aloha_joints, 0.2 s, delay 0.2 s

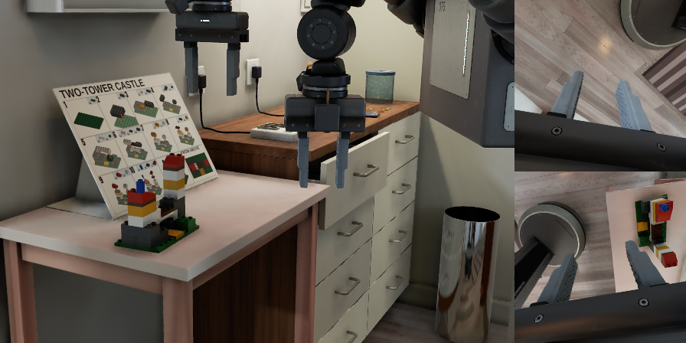R joints 124 -8 -115 76 -69 40 -71, 533 23 309, 0 0 -100, 91 -42 0, 60. L joints 117 28 -113 140 -66 8 108, 369 192 197, 0 0 -100, -100 2 0, 41. Torso joints 717. Base. Camera 500 1151 441, -4 -97 -24, -100 4 1
[2.046, 0.481, -1.970, 2.441, -1.146, 0.147, 1.888, 0.38, 2.173, -0.140, -2.012, 1.334, -1.197, 0.697, -1.238, 0.55, 0.717, 0.000, 0.000, 0.000]

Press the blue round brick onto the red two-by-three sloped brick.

done
